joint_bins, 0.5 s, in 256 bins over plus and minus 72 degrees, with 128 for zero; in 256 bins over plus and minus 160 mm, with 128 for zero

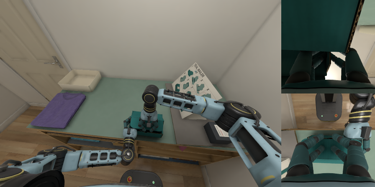R joints 71 20 -86 100 86 -94 -11, 361 -12 180, -24 0 -97, 1 100 -1, 19, tips 19 -18 131, 19 17 131, -19 16 130, -19 -18 131. L joints 18 32 -85 102 -64 -80 21, 437 96 107, 99 5 -11, -6 100 -7, 0, tips 19 9 130, 19 -4 128, -19 -8 129, -19 5 127. Torso joints 844. Base. Camera 133 8 694, 68 6 -73, 9 -100 0

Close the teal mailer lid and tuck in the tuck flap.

130 127 133 126 136 122 127 43 128 128 128 128 128 128 128 130 129 128 127 129 128 128 128 128 128 128 128 0 128 128 128 128 128 128 128 128 128 128 127 128 128 128 128 128
